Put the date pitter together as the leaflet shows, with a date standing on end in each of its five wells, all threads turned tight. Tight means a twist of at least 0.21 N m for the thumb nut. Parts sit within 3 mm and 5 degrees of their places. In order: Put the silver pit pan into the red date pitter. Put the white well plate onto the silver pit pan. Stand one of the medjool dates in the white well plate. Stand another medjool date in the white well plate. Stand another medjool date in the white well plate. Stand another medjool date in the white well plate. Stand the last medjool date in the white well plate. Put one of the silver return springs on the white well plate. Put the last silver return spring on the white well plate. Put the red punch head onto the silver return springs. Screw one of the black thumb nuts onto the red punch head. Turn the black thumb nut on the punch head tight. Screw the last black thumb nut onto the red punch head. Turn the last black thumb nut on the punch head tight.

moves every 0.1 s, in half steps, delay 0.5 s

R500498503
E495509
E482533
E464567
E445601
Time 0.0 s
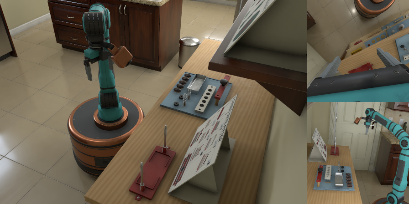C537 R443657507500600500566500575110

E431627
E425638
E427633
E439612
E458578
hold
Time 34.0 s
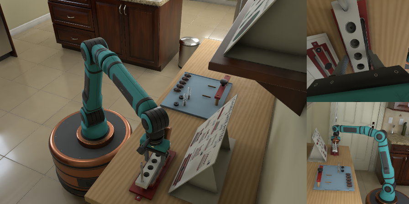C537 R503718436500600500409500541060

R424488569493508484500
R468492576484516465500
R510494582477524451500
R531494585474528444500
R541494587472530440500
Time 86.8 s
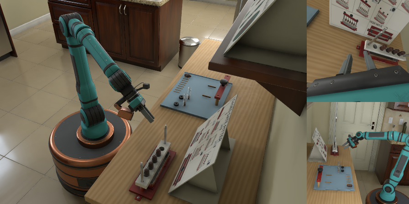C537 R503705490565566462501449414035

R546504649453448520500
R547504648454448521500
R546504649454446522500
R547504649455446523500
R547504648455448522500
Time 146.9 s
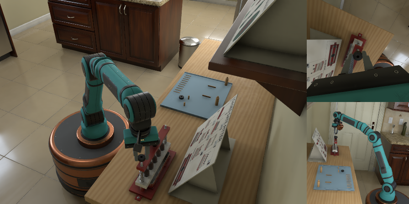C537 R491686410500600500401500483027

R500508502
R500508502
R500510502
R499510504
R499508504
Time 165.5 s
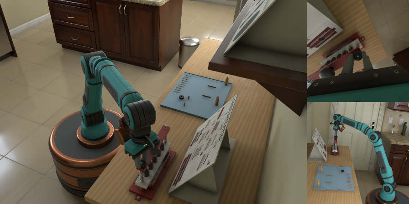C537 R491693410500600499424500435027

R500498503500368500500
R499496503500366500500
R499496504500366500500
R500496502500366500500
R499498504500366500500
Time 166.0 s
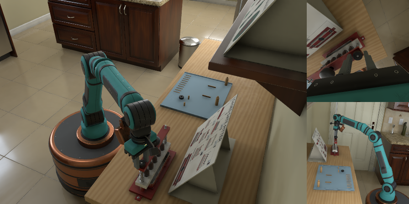C537 R491693411500600500444500417035

R499498502498366499500
R500498504498366499500
R500496503499366499500
R499496503500366500500
R499496503500366500500
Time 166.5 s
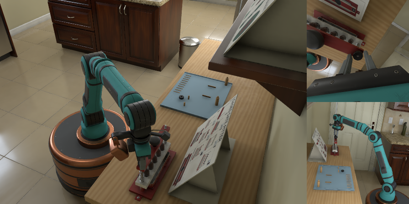C537 R491693410500600501543501410035

R498496502500366500500
R500496504500366500500
R500496502500366500500
R501498503500366500500
R500498503501366498500
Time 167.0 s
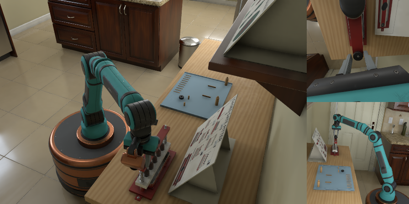C537 R491693410500600500600500492035

R500498503502368499500
R499496503500368500500
R499496502500366500500
R500496504500366500500
R500496504500366500500
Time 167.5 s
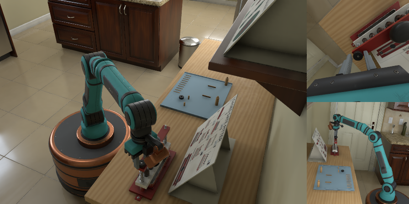C537 R491693410499600500557501582035

R499498502500366500500
R499496502500366500500
R500496503500368500500
R500496503500396500500
R500496504500432500486
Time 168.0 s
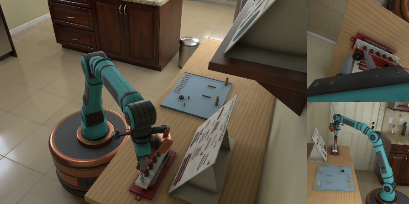C537 R491693410500600500458500591035

R499498504500468500500
R501498504
hold
hold
R498498504500502500495
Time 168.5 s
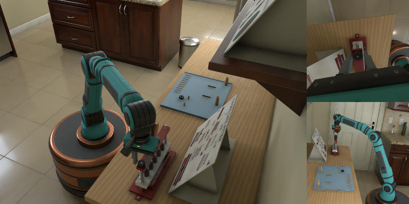C537 R491693410500600499402500519035

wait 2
R498498504500546500500
R498498504500590500500
R499498504500624500500
R499498504500630500500
R499498503500632500500
R498498504500632500500
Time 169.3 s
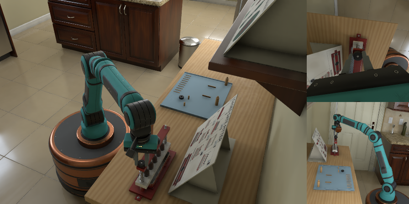C537 R491693410500600500401500510025

R499498504500632500500
R498498504500630500500
R499498504500630500500
R500498504500630500500
R498498502500632500500
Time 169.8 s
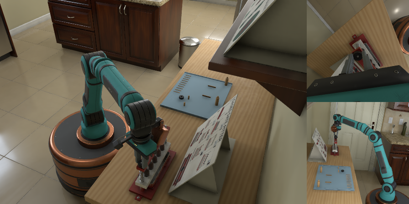C537 R491693410500600500448500586025

R499498503500630500500
R499498503500630500500
R500498503500630500500
R499498502500630500500
R499498502500630500500
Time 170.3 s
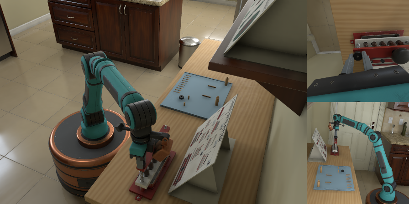C537 R491693410499600500545500589025

R500498502500630500500
R498498502500630500500
R498498502500630500500
R499498503498628501500
R500498503498628501500
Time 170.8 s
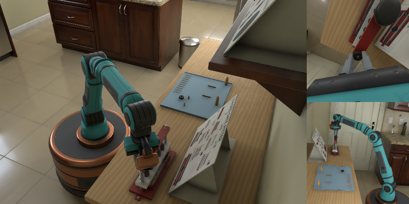C537 R491693411500600501600500509025

R497498503499630501500
R498498503500630500500
R499498504500630500500
R497498504500630500500
R498498502502630502500
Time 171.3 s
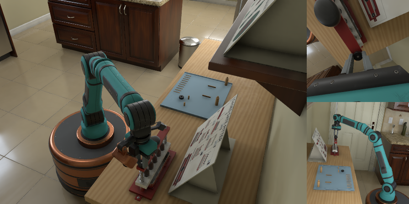C537 R491693411501600500561500421025

R499498502502628501500
R497498504501598502500
R498498504500554500510
hold
R500496503500500500500
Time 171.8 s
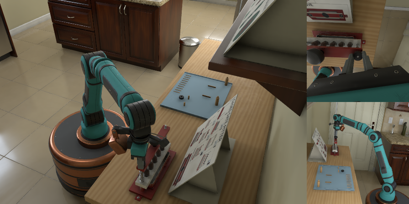C537 R491694410501600500465500406025

R500496503500468500500
R500496503500424500500
R499498504500388500500
R500496503500374500500
R500496504500372500500
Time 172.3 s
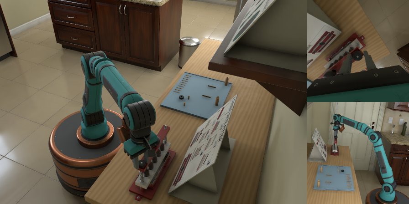C537 R491694410500600500422500438035

R501496502500370500500
R501498504498370500500
R500498502498370500500
R499498504498372499500
R498496504500372500500
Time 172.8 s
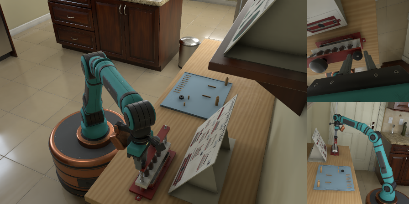C537 R491694410500600501477501403035

R500496503500372500500
R500496503500372500500
R499498503500372500500
R499498502499372498500
R500496504500372498500
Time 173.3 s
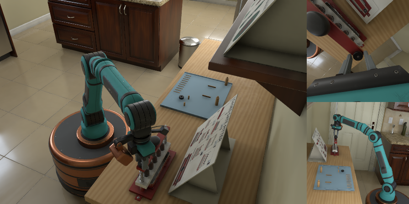C537 R491694410500600500570500428035

R500496502500372498500
R499496504500370500500
R499498502500370500500
R500496503500372500500
R500496503500372500500
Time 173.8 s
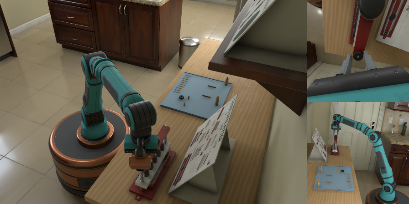C537 R491694410500600500598500520035

R499496503500372500500
R499498502500372500500
R500498502500372500500
R500498502500392500500
R501496504500426500484
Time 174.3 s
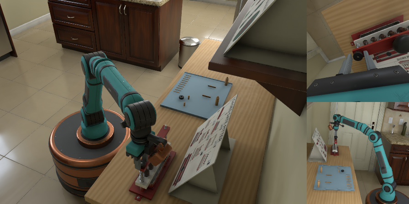C537 R491694410500600500536500593035

R500496504500462500500
hold
hold
R499496504500500500492
hold
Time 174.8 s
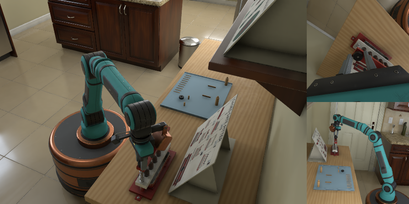C537 R491694410500600500446500584035

hold
R499496504500546500500
R499496504500592500500
R499496504500628500500
R500496504500632500500
R499496504500632500500
R500496504500632500500
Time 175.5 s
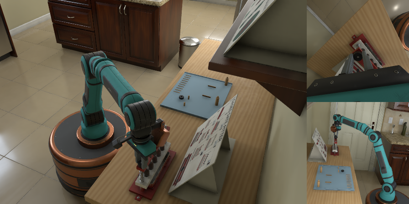C537 R491694410500600500437500578026

R500496502500632500500
R501496502500632500500
R499496503500632500500
R500496503497632500500
R499496502497632501500
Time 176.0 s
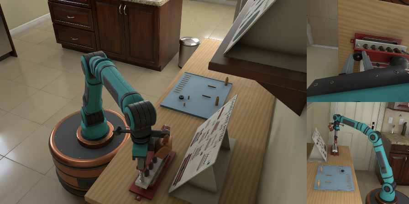C537 R491694411499600500527500596026

R499496502498632499500
R500496502500632500500
R498496502500632500500
R499496502500622500500
R499496503501602502500
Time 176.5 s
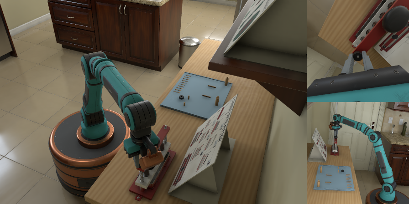C537 R491694411500600501596500527026

R498496501501580502500
R497496503500568503500
R498496503499564502500
R498496503499564502500
R496496503500564500500
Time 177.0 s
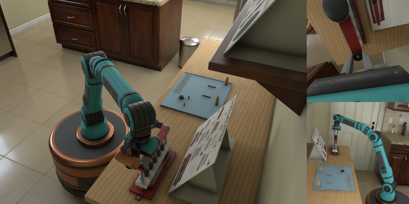C537 R491694411501600500575500434026

R497496503500566500500
R497496503500558500500
R497496504500538502500
hold
hold
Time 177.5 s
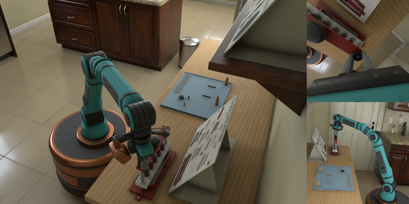C537 R491694411500600500531500405026

hold
R498496504500502500516
hold
hold
hold
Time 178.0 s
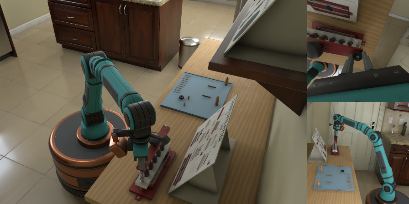C537 R491694410500600500502500400026

hold
R500496502
hold
hold
hold
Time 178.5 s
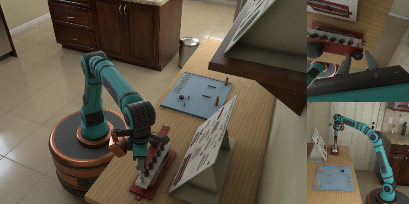C537 R491694411500600500501500400042

R500486504
R500470504
R500444506
R504426512496496498500
R512432530484482488500
R521450552468466478500
R527464569459454470500
R531468577455452469500
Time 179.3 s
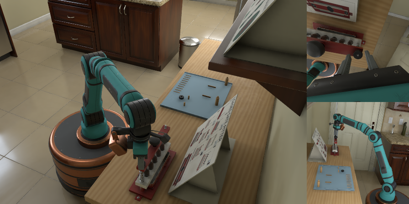C537 R491690411500600500501500400042

R534472575454450470500
R535474576454452468500
R534474578453450468500
R534474582454450469500
R535478590453450478500
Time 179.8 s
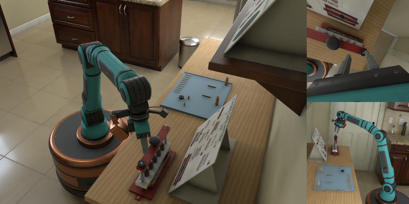C537 R495679421518597481523477405042

R535480596452450487500
R535486604449450497500
R536492609448450503500
R535500612446452506500
R536504614447452507500
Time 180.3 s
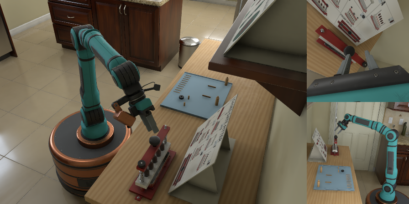C537 R503674438549579463546441433042

R535508614450452510500
R534512617450450516500
R534516619452452523500
R533518620454452527500
R533520622455452529500
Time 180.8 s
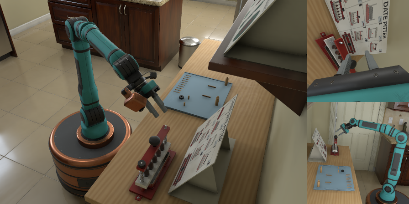C537 R512673461563564456563425483042

R533522619456452529500
R532526622460452532500
R531528618465450535500
R530530617469450539500
R528532614472448542500
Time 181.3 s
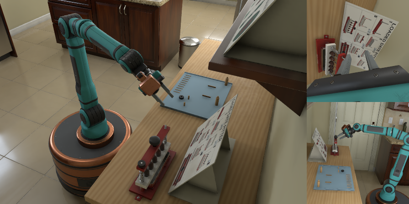C537 R519676487569559458572440535042

R527536616473448544500
R526542614475448545500
R524548611479448543500
R523552606485450544500
R519554601493448547500
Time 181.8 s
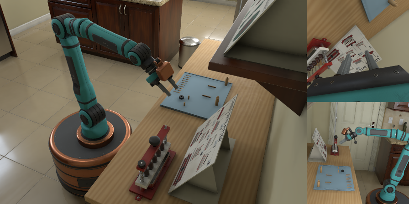C537 R527683513566567466563475574042

R516554595500448550500
R514556592504448551500
R512554592506450552500
R512556591508450553500
R512556587507450554500
